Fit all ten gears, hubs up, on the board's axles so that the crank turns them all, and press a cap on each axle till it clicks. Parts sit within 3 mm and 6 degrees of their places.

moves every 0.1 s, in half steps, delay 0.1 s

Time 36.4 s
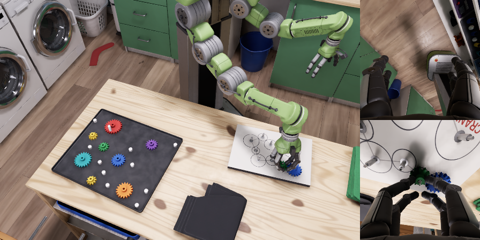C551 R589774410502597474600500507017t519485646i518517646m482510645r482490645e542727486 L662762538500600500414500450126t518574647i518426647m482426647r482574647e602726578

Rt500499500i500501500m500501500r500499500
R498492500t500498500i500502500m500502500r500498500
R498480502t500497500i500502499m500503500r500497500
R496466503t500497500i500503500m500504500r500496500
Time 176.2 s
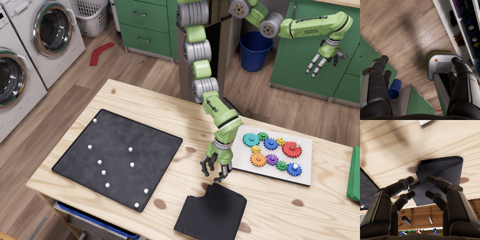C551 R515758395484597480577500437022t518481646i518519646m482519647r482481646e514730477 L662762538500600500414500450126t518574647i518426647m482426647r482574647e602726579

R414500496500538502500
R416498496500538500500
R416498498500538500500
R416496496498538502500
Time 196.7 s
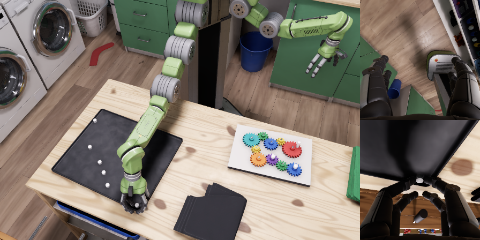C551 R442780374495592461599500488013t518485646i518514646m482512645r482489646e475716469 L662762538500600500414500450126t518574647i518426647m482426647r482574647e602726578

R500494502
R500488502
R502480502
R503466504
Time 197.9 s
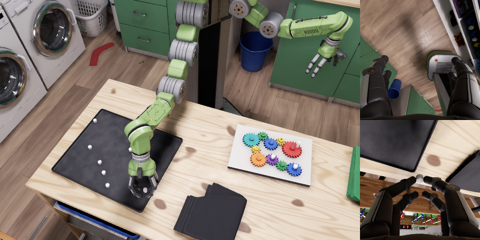C551 R454758381497592461600501495013t518485646i518515646m482512645r482489646e480723473 L662762538500600500414500450126t518574647i518426647m482426647r482574647e602726578

R576496542502486500500
R576498542502486498500
R576500542502486498500e531538527
R578500542502486500500
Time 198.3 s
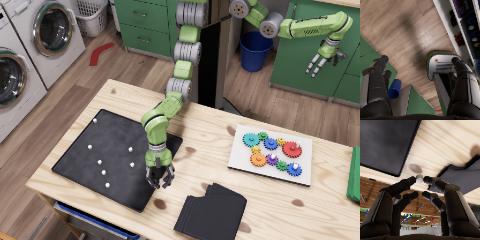C551 R469757389501592461600500504013t518485646i518515646m482512645r482489646e487731480 L662762538500600500414500450126t518574647i518426647m482426647r482574647e602726578

R578500542502486500500
R578498542500486500500
R576500544500486500500
R576500542502486500500
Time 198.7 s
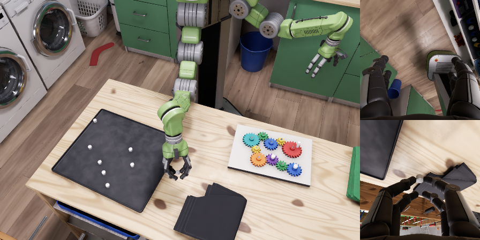C551 R485757397505592461599501514013t518485646i518515646m482512645r482489646e494738486 L662762538500600500414500450126t518574647i518426647m482426647r482574647e602726578

R576500542502486500500
R576500542502486498500
R576500542502486498500
R576498542502486500500
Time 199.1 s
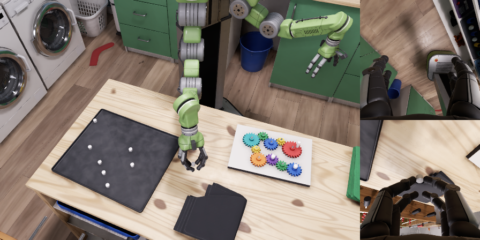C551 R501757406509592462597500523013t518485646i518515646m482512645r482489646e500742493 L662762538500600500414500450126t518574647i518426647m482426647r482574647e602726578

R576500542500486500500
R574500543500488500500
R574500541502488498500
R574498541502486498500
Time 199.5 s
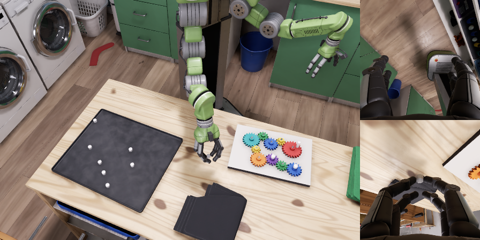C551 R516757414512592463595501532013t518485646i518515646m482512645r482489646e505745499 L662762538500600500414500450126t518574647i518426647m482426647r482574647e602726578

R576500542500486500500
R574500543500486500500
R574498543502486500500
R574498543502486498500
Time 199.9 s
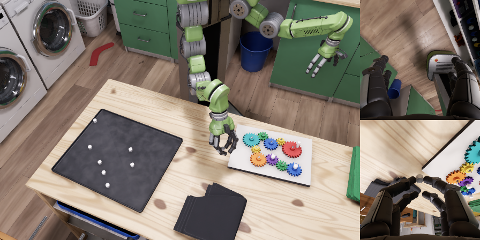C551 R532757422515592464591501541013t518485646i518515646m482512645r482489646e510746504 L662762538500600500414500450126t518574647i518426647m482426647r482574647e602726578

R574498541500486498500
R572500541500488500500
R574500543500486500500
R574500543500486498500
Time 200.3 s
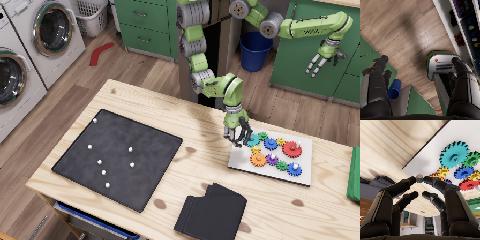C551 R548757431518592466587501549013t518485646i518515646m482512645r482489646e514747508 L662762538500600500414500450126t518574647i518426647m482426647r482574647e602726578

R574500543502486498500
R574500543502488500500
R574502541500486500500
R572506541500486498500
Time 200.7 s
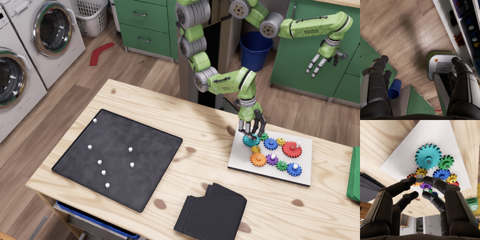C551 R563758439521592468582501557013t518485646i518515646m482512645r482489646e518747511 L662762538500600500414500450126t518574647i518426647m482426647r482574647e602726578

R567514540500488498500
R558522535500490498500
R545530527500492500500
R525526516502494498500
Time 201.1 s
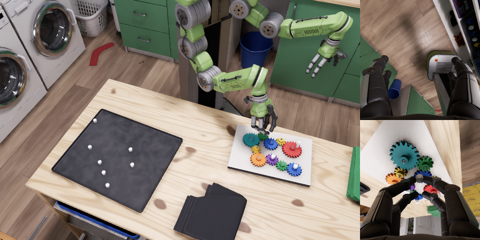C551 R577761447524592470577501563013t518485646i518515646m482512645r482489646e522749514 L662762538500600500414500450126t518574647i518426647m482426647r482574647e602726578

R510522509
hold
hold
hold
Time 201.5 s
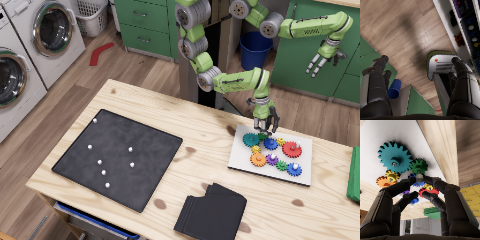C551 R579765448526592471576500565013t518485646i518515646m482512645r482489646e522751515 L662762538500600500414500450126t518574647i518426647m482426647r482574647e602726578

hold
R498500500
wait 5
R496500501
hold
hold
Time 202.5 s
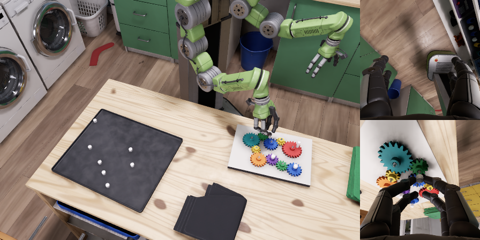C551 R579765448526592471576499565013t518485646i518515646m482512645r482489646e522751515 L662762538500600500414500450126t518574647i518426647m482426647r482574647e602726578

hold
R498504500
R496510501
R496514501
R498514500
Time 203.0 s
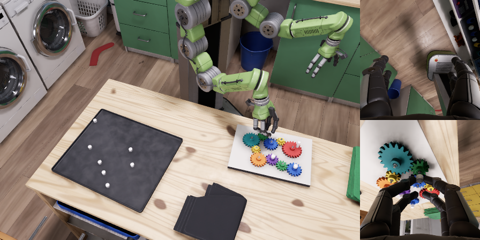C551 R579766448526592471576499565013t518485646i518515646m482512645r482489646e522751516 L662762538500600500414500450126t518574647i518426647m482426647r482574647e602726578

R498510500
R498508502
hold
Rt500501500i500496499
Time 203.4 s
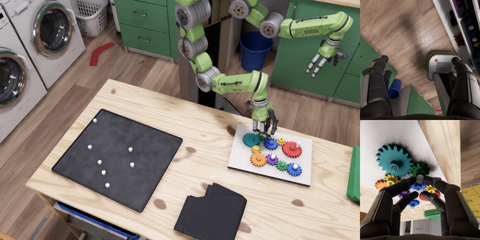C551 R579769448526592471576499565013t518486646i518515646m482512645r482489646e521752517 L662762538500600500414500450126t518574647i518426647m482426647r482574647e602726578

R498498500
hold
Rt500502499i500494498m500498499r500502499
R498500500t500507497i500488495m500491496r500508496
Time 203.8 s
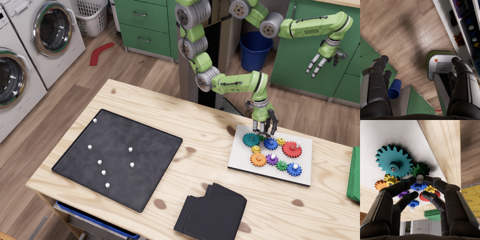C551 R579769448526592471576499565013t518486646i518515646m482512645r482489646e521752517 L662762538500600500414500450126t518574647i518426647m482426647r482574647e602726578

R498504500t500512495i500481491m500485493r500515493
R498508500t500513495i500479490m500485493r500515493
R498510500
R498514500t500515494i500475488m500484492r500516492
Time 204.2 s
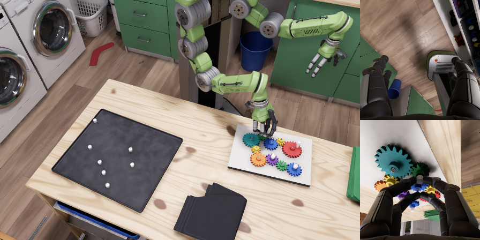C551 R579770448526592471576499565010t518487645i518513645m482506643r482495643e521752517 L662762538500600500414500450126t518574647i518426647m482426647r482574647e602726578

R498518500t500518492i500471485m500480489r500520489
Rt500521489i500468482m500476486r500524485
Rt500524486i500465479m500473482r500527482
Rt500527484i500462475m500470479r500530478
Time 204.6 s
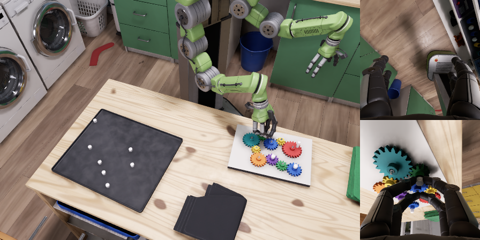C551 R579771448526592471576499565008t518488646i518512645m482505643r482495643e520753517 L662762538500600500414500450126t518574647i518426647m482426647r482574647e602726578

Rt501528484i500460474m500468478r500532477
hold
R496512501498500502500
R496514501
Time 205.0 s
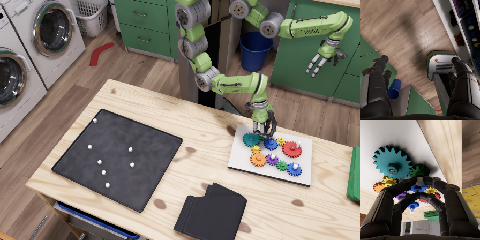C551 R579771448526592471576499565008t518488645i518512645m482505642r482495643e520753517 L662762538500600500414500450126t518574647i518426647m482426647r482574647e602726578

R496516501
R496518501
hold
hold
